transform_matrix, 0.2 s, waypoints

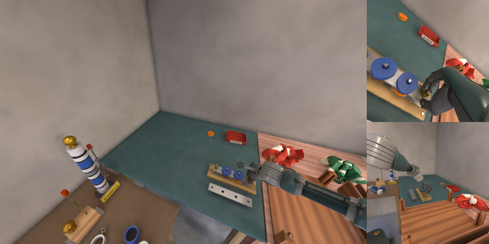R 494 -362 845, -1 0 -100, 91 -42 -1, 25, tips 15 27 125, 24 67 125, 6 67 125, -10 40 66, -21 39 59. Base. Camera 141 -7 1453, 82 -1 -57, -2 -100 0
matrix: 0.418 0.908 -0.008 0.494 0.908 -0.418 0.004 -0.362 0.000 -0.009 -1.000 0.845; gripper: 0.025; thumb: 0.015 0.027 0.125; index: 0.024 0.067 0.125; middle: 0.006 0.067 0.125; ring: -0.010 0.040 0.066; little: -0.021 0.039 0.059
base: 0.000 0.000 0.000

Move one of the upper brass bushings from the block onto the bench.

matrix: 0.418 0.908 -0.008 0.494 0.908 -0.418 0.004 -0.362 0.000 -0.009 -1.000 0.844; gripper: 0.016; thumb: 0.015 0.033 0.125; index: 0.024 0.062 0.125; middle: 0.006 0.062 0.125
